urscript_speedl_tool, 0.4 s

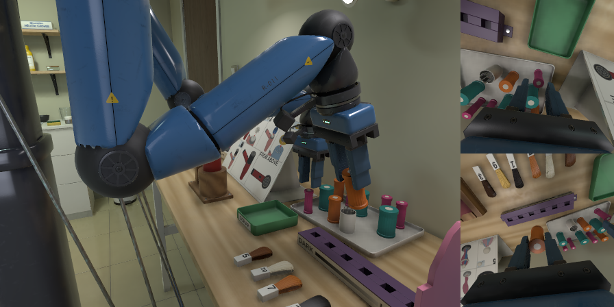R 198 167 451, 28 95 9, -30 0 95, 31. L 207 278 726, 0 100 0, -46 0 89, 36. Base. Camera 377, -1 26 97, 100 3 0

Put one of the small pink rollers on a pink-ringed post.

speedl(in_tool([0.000, 0.000, 0.000, 0.00, 0.00, 0.00]), a=5) # right
rq_move(181) # right
speedl(in_tool([0.000, -0.001, 0.013, 0.00, 0.01, 0.00]), a=5) # left
rq_move(158) # left
set_base([0.000, 0.000, 0.000])
